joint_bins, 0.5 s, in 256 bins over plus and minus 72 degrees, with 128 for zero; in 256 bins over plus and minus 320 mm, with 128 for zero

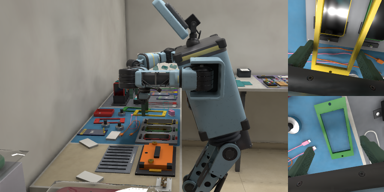R joints 108 65 -96 108 -92 84 -128, 449 -355 959, -1 0 -100, -15 -99 0, 96. L joints 108 -1 -100 101 -93 80 98, 339 -84 934, 0 0 -100, 7 100 0, 88. Torso joints 468. Base. Camera 125 1539 1486, 13 -95 -27, -99 -13 -2

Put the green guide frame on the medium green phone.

128 128 128 128 128 128 128 222 127 122 129 125 128 128 136 185 128 128 128 128
